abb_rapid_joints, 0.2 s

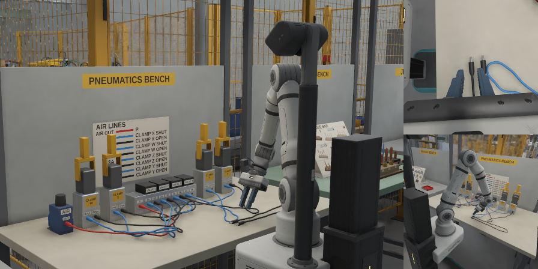R joints 30 17 134 32 52 -148, 371 -73 76, -3 50 -87, 100 5 0, 24. Torso joints 479. Base. Camera -955 1321 633, 74 -65 -15, -66 -75 0
MoveAbsJ [30.3,16.6,133.7,32.1,52.0,-148.4], vmax, fine, tool0;
g_MoveTo 24.4;
Set_torso [478.9];
Set_base [0.0,0.0,0.0];

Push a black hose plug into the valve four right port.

MoveAbsJ [29.5,18.9,135.1,34.6,48.6,-150.4], vmax, fine, tool0;
Set_base [0.1,0.0,0.0];
